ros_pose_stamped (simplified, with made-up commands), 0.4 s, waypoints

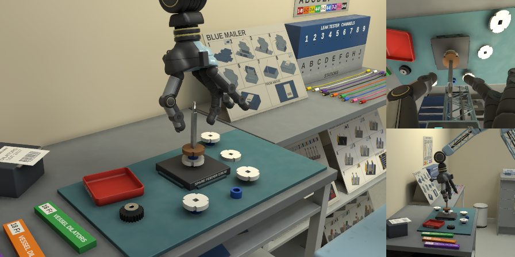R 631 39 153, -22 3 -97, -11 -99 0, 62, tips 0 -44 175, 30 124 157, 0 41 178, -30 125 157. Camera -60 639 505, 70 -60 -38, -65 -76 2
pose: {position: {x: 0.6306, y: 0.0389, z: 0.1525}, orientation: {x: -0.992, y: 0.056, z: 0.112, w: 0.008}}
gripper: {position: 0.0616}
thumb: {thumb_x: 0.0000, thumb_y: -0.0437, thumb_z: 0.1754}
index: {index_x: 0.0303, index_y: 0.1244, index_z: 0.1571}
middle: {middle_x: 0.0000, middle_y: 0.0412, middle_z: 0.1777}
ring: {ring_x: -0.0303, ring_y: 0.1246, ring_z: 0.1571}

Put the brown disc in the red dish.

pose: {position: {x: 0.6398, y: 0.0375, z: 0.0872}, orientation: {x: -0.990, y: 0.003, z: 0.140, w: 0.004}}
gripper: {position: 0.0624}
thumb: {thumb_x: 0.0000, thumb_y: -0.0433, thumb_z: 0.1755}
index: {index_x: 0.0303, index_y: 0.1238, index_z: 0.1574}
middle: {middle_x: 0.0000, middle_y: 0.0410, middle_z: 0.1777}
ring: {ring_x: -0.0303, ring_y: 0.1251, ring_z: 0.1564}
